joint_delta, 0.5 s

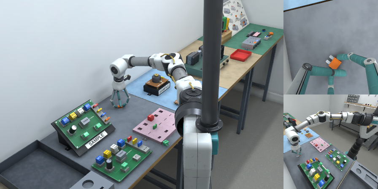R joints 93 81 -109 51 -86 65 39, 455 -792 16, 7 -20 -98, -37 90 -21, 42, tips 0 34 175, 21 12 200, -21 12 200. Torso joints 327. Base. Camera 99 893 1118, 11 -85 -52, -99 -12 -2

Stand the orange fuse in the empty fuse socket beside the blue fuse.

R512581494826051448954501t500500500i500500500m500500500 B500500500
